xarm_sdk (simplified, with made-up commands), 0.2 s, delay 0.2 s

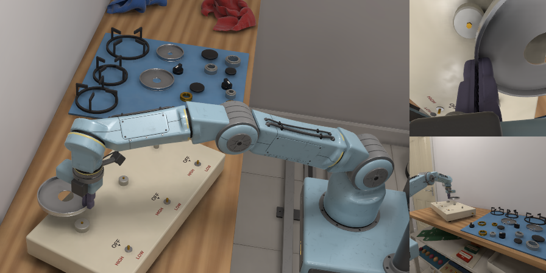R 717 254 134, 1 1 -100, 93 -37 1, 2. Base. Camera 420 1301 1252, 3 -77 -64, -99 -12 9
arm.set_servo_cartesian([717.3, 254.3, 133.6, 179.5, -0.5, 68.3])
arm.set_gripper_position(19)
base.move(0.0, 0.0, 0.0)

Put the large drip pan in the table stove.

arm.set_servo_cartesian([675.4, 293.3, 126.9, 179.2, -0.6, 68.3])
arm.set_gripper_position(2)
